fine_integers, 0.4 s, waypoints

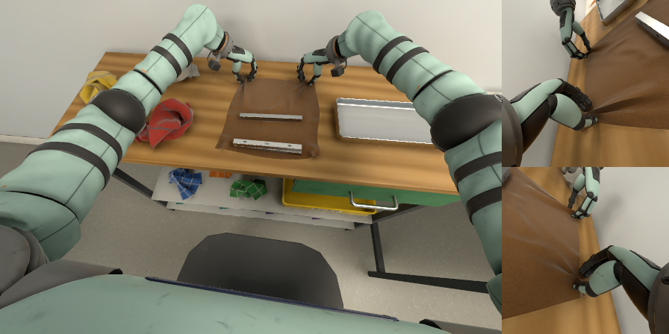R 683 -84 867, 2 2 -100, 56 83 3, 17, tips 13 25 105, 18 54 105, 4 55 105. L 669 110 866, 1 -2 -100, -48 87 -3, 18, tips 12 -25 104, 18 -55 105, 3 -55 105. Base. Head 8 55. Camera 147 10 1313, 42 8 -90, 14 -99 -2
68298,-8405,86672,9201,29946,425,1681,1268,2489,10451,1759,5409,10529,363,5453,10504,66891,10998,86608,-7847,30331,-402,1807,1249,-2451,10445,1763,-5534,10535,308,-5502,10524,0,0,0,1385,9596

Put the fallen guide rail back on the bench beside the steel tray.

67909,-8753,88729,9201,29952,420,2776,1261,2029,10442,1772,5803,10520,358,5854,10511,66476,11194,88678,-7838,30329,-400,2822,1259,-2012,10422,1761,-5834,10522,307,-5844,10506,-6,10,1,1413,9597
